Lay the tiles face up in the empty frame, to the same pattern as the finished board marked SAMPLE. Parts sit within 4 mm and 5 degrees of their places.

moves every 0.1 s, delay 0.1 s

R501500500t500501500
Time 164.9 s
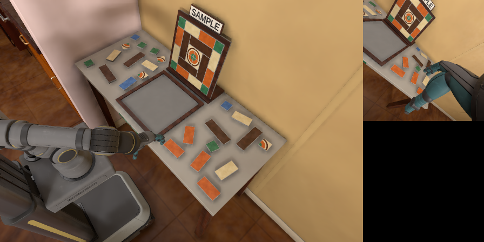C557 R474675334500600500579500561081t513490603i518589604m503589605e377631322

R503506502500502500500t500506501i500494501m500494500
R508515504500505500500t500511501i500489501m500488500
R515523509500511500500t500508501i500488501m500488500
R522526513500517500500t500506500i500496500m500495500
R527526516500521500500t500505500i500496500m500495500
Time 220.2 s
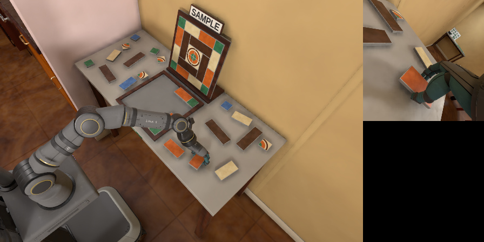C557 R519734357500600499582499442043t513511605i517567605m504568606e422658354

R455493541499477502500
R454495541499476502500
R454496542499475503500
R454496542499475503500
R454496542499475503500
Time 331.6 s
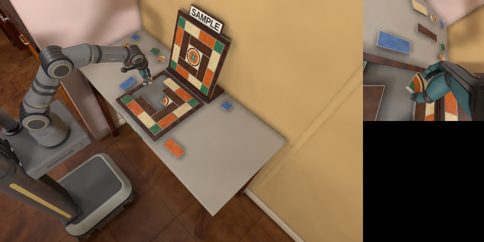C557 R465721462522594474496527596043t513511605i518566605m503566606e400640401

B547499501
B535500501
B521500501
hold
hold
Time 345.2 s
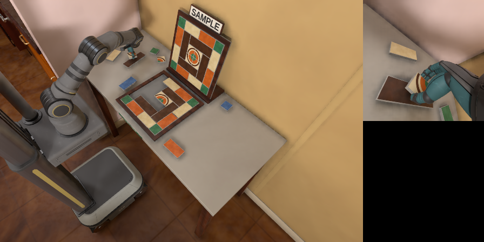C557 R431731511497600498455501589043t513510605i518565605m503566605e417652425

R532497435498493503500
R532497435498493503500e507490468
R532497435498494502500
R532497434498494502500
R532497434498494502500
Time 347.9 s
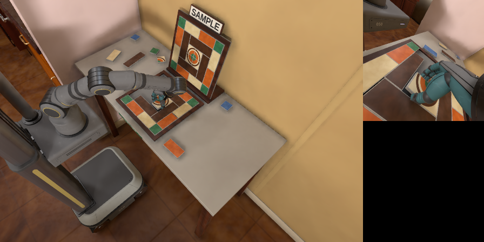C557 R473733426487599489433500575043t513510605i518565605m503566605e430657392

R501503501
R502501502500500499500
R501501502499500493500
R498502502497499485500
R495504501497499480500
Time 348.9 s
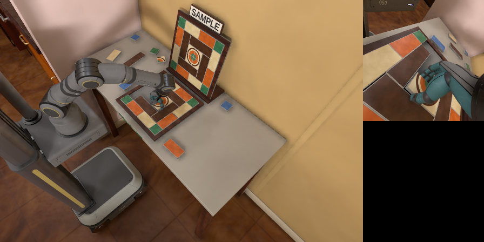C557 R473735426513598486435519573046t513508605i518566605m503567606e423646391

R504499495t500498500i500503500m500503500
R504500495t500497500i500504500m500503500
R504500496t500498500m500503500
Ri500501500
hold
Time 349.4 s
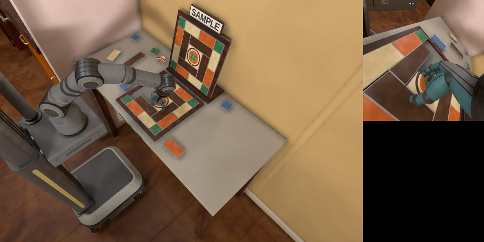C557 R474735425513598485435520573055t513506605i518573605m503573606e423647391

hold
Rm500498500
Ri500498500
R500500500i501497500m500497499
R499499501
R499494504t500498500i500501500m501501499
R498486509500501500500i500502500m501502500
R497481522501505500500i499503500m501503500
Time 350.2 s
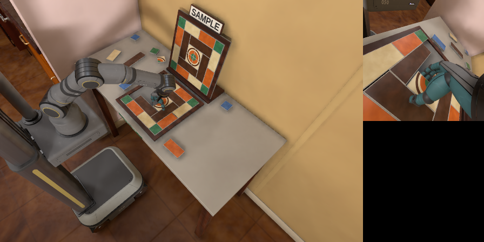C557 R474734426513598485435520573055t513505605i519572605m503572605e422646391

R495481539503511500500
R494485554505516499500m500501500
R493490564505520500500
R492493569506522500500
R491495571506523500500
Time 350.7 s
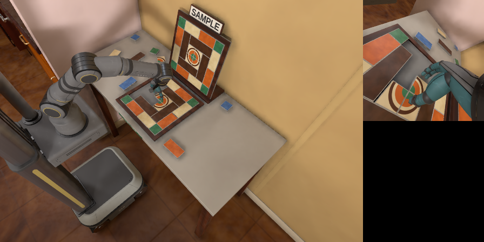C557 R471728444511599487450517585059t513504605i518575605m504575605e420643397

R491496571506523500500
R492497571506523500500
R492498572506522500500
R492499572505522501500
R491500572505523501500
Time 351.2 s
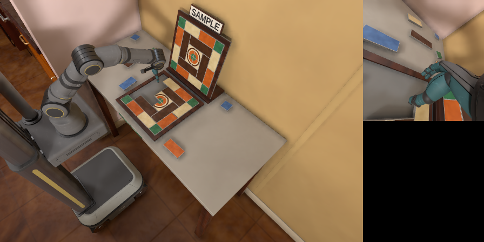C557 R468727473507599491479510597059t513504605i518575605m504575605e419644408

R492501572505523501500
R492502572505523501500
R492502572505523501500
R492503572505523501500
R492505572504523501500
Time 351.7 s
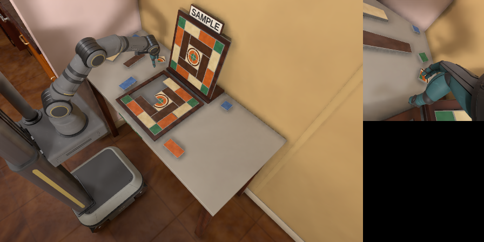C557 R464727503502600495512504599059t513504605i518575605m504575605e416650425

R492506568504521501500
R492508563503520501500
R493509553503516500500
R494510541502511500500
R496509527
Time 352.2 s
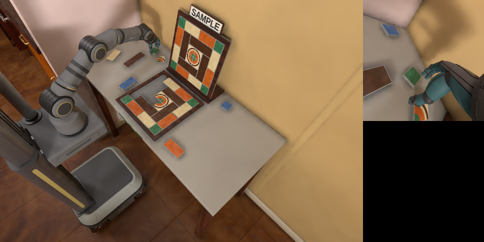C557 R460730529499600499539501592059t513504605i518575605m504575605e410664443

R498506514
hold
hold
hold
R501500499
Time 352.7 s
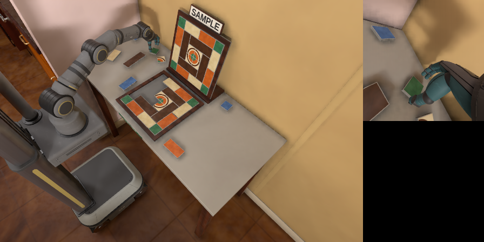C557 R460733534499600500542500591059t513504605i518575605m504575605e409669446

hold
hold
R501499499
R502499499
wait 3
R500505500
R500510500500501499500
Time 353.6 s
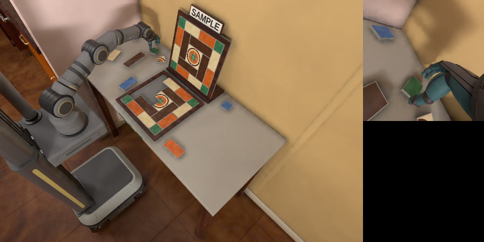C557 R460732534499600500542500591059t513504605i518575605m504575605e409669446

R500514500
R500514499
R500512499
R500509499t500503500i500497500m500497500
R501506500t500508500i500491500m500492500
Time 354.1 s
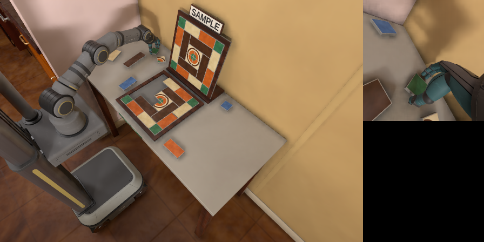C557 R460738534500600500542500591058t513504605i518575605m504575605e409671446

Rt500512500i500487500m500488500
Rt500511500i500489500m500489500
R500500499t500502500i500499500m500501500
Rt500506500i500499500m500501500
Rt500511498i500496499m500500499
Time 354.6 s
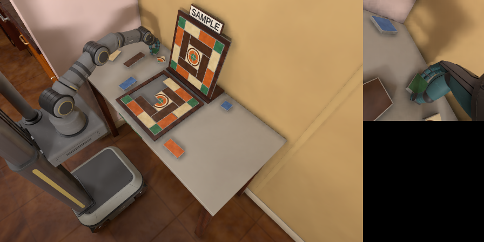C557 R460739534500600500542500591045t513509605i518567606m504567605e409671446

Rt500510499
Rt501511498i500492499m500495499
Rt501511499
Ri499491499
R500499500
hold
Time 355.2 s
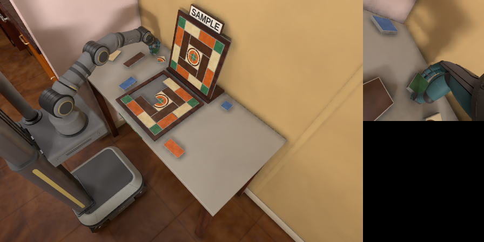C557 R460739534500600500542500591043t513511604i518567605m504567605e409671446

hold
R500489498
R500479493
R500476475501504501500
R501481456501508501500
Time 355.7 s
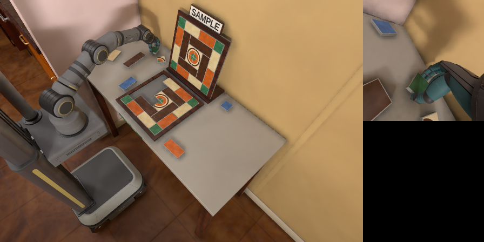C557 R460735532500600500543500590043t513511604i517566605m504567605e409666445

R502486439501511502500
R504490431501513502500
R508493428501514502500
R512495428501515502500
R519496429500515502500
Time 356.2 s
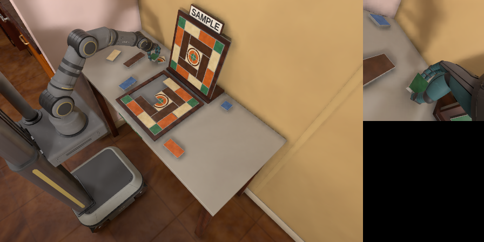C557 R463730503498600503560499580043t513511604i517566605m504567605e406645430

R524497431500515502500
R528498437500514502500
R528500445500512502500
R525502458500509501500
R520504469500506501500
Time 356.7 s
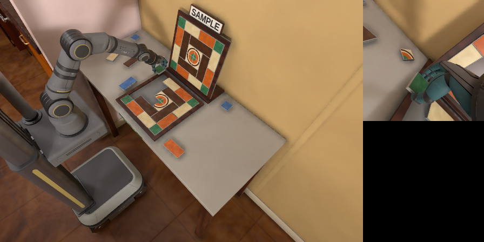C557 R473730481497600504573500569043t513511604i517566605m504567605e407639418

R512503482
R506501491
hold
hold
hold
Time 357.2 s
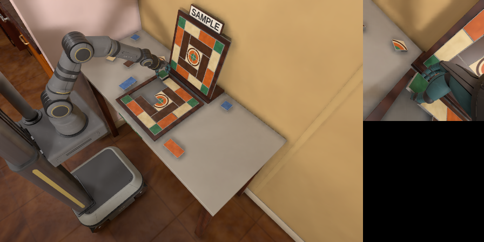C557 R476731477496600504575500567043t513511604i517566605m504567605e409639416

R501503500
R501506499
R501508499
R500508499
R500506500
R500505500
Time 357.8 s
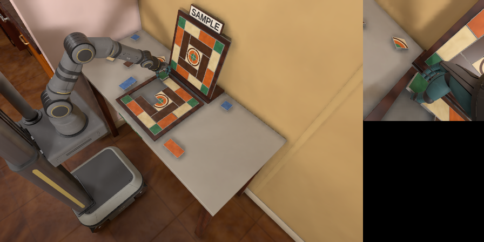C557 R476734477496600504574500567043t513511604i517566605m504567605e411640416

R501503499
R502501497500500499500
R501502497501500496500
R500502498502500493500
R498504499503501490500
